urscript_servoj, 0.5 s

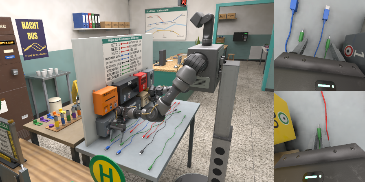R joints 28 13 -31 63 15 -92 97, 565 -340 860, 0 -43 -90, -100 0 0, 16. L joints 28 16 -25 62 3 -90 102, 566 389 860, -1 43 -90, 100 0 -1, 76. Torso joints 935. Base. Camera -155 1329 1622, 47 -83 -32, -87 -48 -3
servoj([0.4955, 0.2225, -0.5468, 1.0953, 0.2595, -1.6112, 1.6873]) # right
rq_move(218) # right
servoj([0.4879, 0.2806, -0.4331, 1.0826, 0.0449, -1.5743, 1.7733]) # left
rq_move(79) # left
set_torso([0.935])
set_base([0.000, 0.000, 0.0000])

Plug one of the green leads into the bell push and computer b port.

servoj([0.4961, 0.2144, -0.5453, 1.0667, 0.2593, -1.5869, 1.6889]) # right
servoj([0.4895, 0.2798, -0.4338, 1.0795, 0.0448, -1.5733, 1.7734]) # left
set_base([0.000, 0.000, -0.0002])
